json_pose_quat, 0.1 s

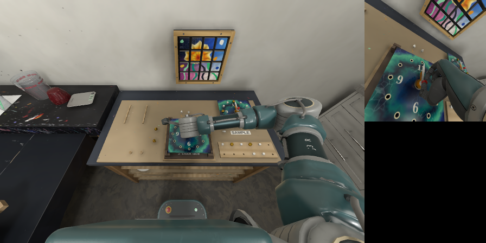R 475 -39 888, 0 0 -100, 96 -27 0, 3, tips 19 34 106, 18 57 108, 7 45 63, -10 43 55, -22 42 50. Base. Head 0 54. Camera 127 -3 1455, 59 0 -81, 0 -100 0
{"arm": {"position": [0.475, -0.039, 0.888], "rotation": [0.003, -0.795, -0.606, 0.000], "gripper": 0.003, "thumb": [0.019, 0.034, 0.106], "index": [0.018, 0.057, 0.108], "middle": [0.007, 0.045, 0.063], "ring": [-0.010, 0.043, 0.055], "little": [-0.022, 0.042, 0.050]}, "base": [0.000, 0.000, 0.000], "head": [-0.001, 0.941]}

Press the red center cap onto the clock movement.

{"arm": {"position": [0.475, -0.039, 0.893], "rotation": [0.003, -0.793, -0.610, 0.001], "gripper": 0.001, "thumb": [0.018, 0.043, 0.102], "index": [0.020, 0.048, 0.102], "little": [-0.022, 0.042, 0.051]}}
